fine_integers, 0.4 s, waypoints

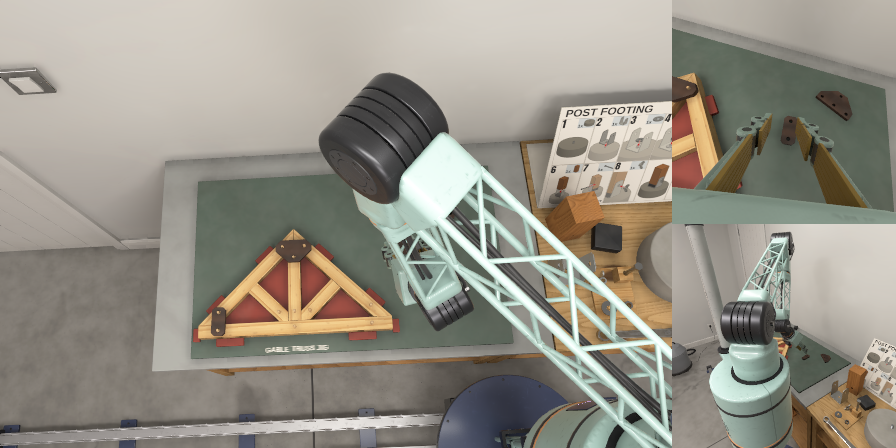R 536 349 93, 57 11 -81, 17 -99 -2, 49. Base. Camera 152 490 1408, 33 1 -94, -7 -100 -4
53639,34923,9292,-29175,-2338,-9357,4901,0,0,0

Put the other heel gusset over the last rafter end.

54029,33450,8892,-29517,-1681,-9549,4903,2,8,0
